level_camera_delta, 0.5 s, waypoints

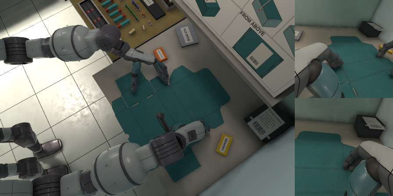R 92 903 194, -14 94 32, 98 9 17, 87, tips 22 5 153, 30 111 155, 6 114 154. L -48 899 383, 16 69 -70, -94 -11 -32, 119, tips 22 14 152, 30 -128 154, 7 -132 154. Base. Camera 934, -6 94 33, 100 6 0

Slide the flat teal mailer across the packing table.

R421504507500494503498t500500500i500500500m499495500 L412502499499495502500t500500500i500498499m497504501 B500500500
